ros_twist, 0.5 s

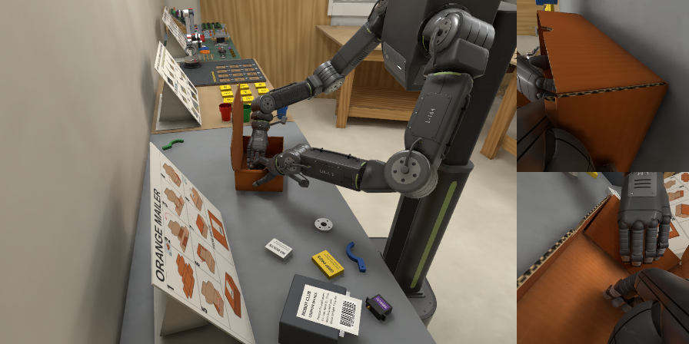R 496 -21 814, 2 0 -100, 16 99 1, 81, tips 12 -11 103, 18 89 104, 2 89 105, -11 90 102, -24 88 86. L 514 116 830, 69 9 -72, -6 100 7, 11, tips 10 -31 102, 17 -54 104, 3 -54 104, -11 -53 101, -24 -56 92. Base. Camera 497 975 1463, 1 -82 -57, -100 -1 -1

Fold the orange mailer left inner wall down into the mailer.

right_twist: {linear: {x: 0.000, y: -0.001, z: 0.000}, angular: {x: 0.00, y: 0.00, z: 0.00}}
right_gripper: {position: 0.081}
right_thumb: {thumb_x: 0.000, thumb_y: 0.000, thumb_z: 0.000}
right_index: {index_x: 0.000, index_y: 0.000, index_z: 0.000}
right_middle: {middle_x: 0.002, middle_y: 0.001, middle_z: 0.000}
right_ring: {ring_x: 0.000, ring_y: 0.000, ring_z: 0.000}
right_little: {little_x: 0.000, little_y: 0.000, little_z: 0.000}
left_twist: {linear: {x: -0.001, y: 0.000, z: 0.011}, angular: {x: -0.21, y: 0.00, z: -0.21}}
left_gripper: {position: 0.000}
left_thumb: {thumb_x: 0.001, thumb_y: -0.008, thumb_z: -0.008}
left_index: {index_x: 0.001, index_y: -0.005, index_z: 0.002}
left_middle: {middle_x: 0.000, middle_y: -0.006, middle_z: 0.003}
left_ring: {ring_x: 0.000, ring_y: 0.000, ring_z: 0.000}
left_little: {little_x: 0.000, little_y: 0.000, little_z: 0.000}
cmd_vel: {linear: {x: 0.000, y: 0.000}, angular: {z: 0.000}}
